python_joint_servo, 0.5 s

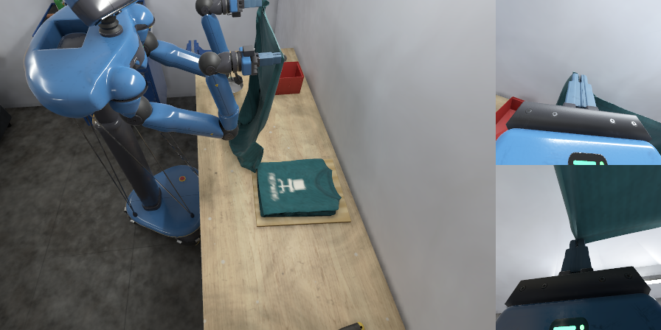R joints -3 58 136 -3 -103 -1, 586 -198 1449, 100 0 3, 0 100 0, 3. L joints -4 58 136 -4 -103 -161, 586 195 1450, 100 0 3, -1 -94 34, 3. Torso joints 621. Base. Camera 363 -1005 1991, 10 58 -81, 99 -13 3
right.servo_j([-0.060, 1.018, 2.382, -0.061, -1.795, -0.016])
right.gripper.move(0.003)
left.servo_j([-0.072, 1.017, 2.382, -0.070, -1.793, -2.816])
left.gripper.move(0.003)
torso.move(0.621)
base.move(0.000, 0.000, 0.000)

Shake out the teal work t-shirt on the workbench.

right.servo_j([-0.061, 1.026, 2.397, -0.062, -1.813, -0.018])
right.gripper.move(0.005)
left.servo_j([-0.073, 1.025, 2.397, -0.071, -1.810, -2.818])
left.gripper.move(0.001)
base.move(-0.034, 0.000, -0.002)
